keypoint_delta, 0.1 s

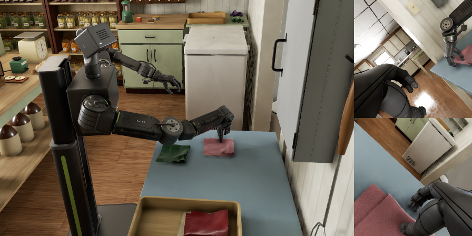R 190 901 1456, 0 100 -4, 13 4 99, 29, tips 13 18 105, 20 60 105, 6 60 105, -8 34 55, -18 33 50. L -31 749 1707, 48 87 -14, -83 50 24, 34, tips 12 -16 104, 20 -62 106, 5 -63 105, -8 -34 55, -18 -33 50. Base. Camera 1675, -1 47 88, 100 3 0

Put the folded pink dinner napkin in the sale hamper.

R500494498499500496500500505t500500500i500500500r500500501l500500500 L500500500496502501504498499t500500500i500499500m500500500r500500500l501501500 B500500500
